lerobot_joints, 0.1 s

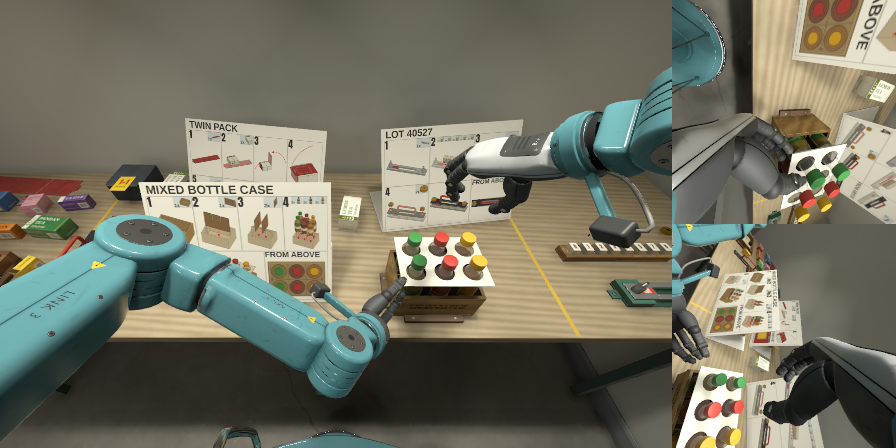R joints 82 67 -64 134 71 -69 10, 418 -212 369, 30 -16 -94, 61 79 6, 41, tips 15 19 125, 24 75 126, 7 75 125. L joints 69 6 -115 111 2 -68 -89, 378 -121 169, 74 -67 -1, 0 -2 100, 30, tips 15 -25 124, 24 -70 125, 7 -69 125. Torso joints 433. Base. Head 0 48. Camera 111 0 649, 67 0 -74, 0 -100 0
{"right_j1.pos": 81.8, "right_j2.pos": 67.3, "right_j3.pos": -64.3, "right_j4.pos": 134.4, "right_j5.pos": 71.3, "right_j6.pos": -68.6, "right_j7.pos": 10.2, "right_grip.pos": 43, "right_thumb_x.pos": 14.8, "right_thumb_y.pos": 19.1, "right_thumb_z.pos": 124.5, "right_index_x.pos": 24.0, "right_index_y.pos": 75.4, "right_index_z.pos": 125.6, "right_middle_x.pos": 6.6, "right_middle_y.pos": 75.4, "right_middle_z.pos": 125.0, "left_j1.pos": 69.5, "left_j2.pos": 6.1, "left_j3.pos": -115.1, "left_j4.pos": 111.0, "left_j5.pos": 2.3, "left_j6.pos": -68.0, "left_j7.pos": -88.9, "left_grip.pos": 31, "left_thumb_x.pos": 15.0, "left_thumb_y.pos": -24.6, "left_thumb_z.pos": 124.2, "left_index_x.pos": 24.2, "left_index_y.pos": -69.5, "left_index_z.pos": 125.4, "left_middle_x.pos": 6.5, "left_middle_y.pos": -69.4, "left_middle_z.pos": 125.0, "t1.pos": 433.4, "forward.pos": 0.0, "left.pos": 0.0, "turn_left.pos": 0.0, "pan.pos": 0.0, "tilt.pos": 47.7}

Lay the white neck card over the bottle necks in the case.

{"right_j1.pos": 81.8, "right_j2.pos": 67.3, "right_j3.pos": -64.3, "right_j4.pos": 134.4, "right_j5.pos": 71.3, "right_j6.pos": -68.6, "right_j7.pos": 10.2, "right_grip.pos": 43, "right_thumb_x.pos": 14.9, "right_thumb_y.pos": 19.0, "right_thumb_z.pos": 124.5, "right_index_x.pos": 23.8, "right_index_y.pos": 75.5, "right_index_z.pos": 124.9, "right_middle_x.pos": 6.6, "right_middle_y.pos": 75.4, "right_middle_z.pos": 125.0, "left_j1.pos": 73.3, "left_j2.pos": 6.4, "left_j3.pos": -112.1, "left_j4.pos": 115.8, "left_j5.pos": 7.3, "left_j6.pos": -71.1, "left_j7.pos": -90.5, "left_grip.pos": 52, "left_thumb_x.pos": 15.1, "left_thumb_y.pos": -14.8, "left_thumb_z.pos": 124.1, "left_index_x.pos": 24.2, "left_index_y.pos": -79.1, "left_index_z.pos": 125.4, "left_middle_x.pos": 6.5, "left_middle_y.pos": -79.0, "left_middle_z.pos": 125.0, "t1.pos": 433.4, "forward.pos": 0.0, "left.pos": 0.0, "turn_left.pos": 0.0, "pan.pos": -0.1, "tilt.pos": 47.6}
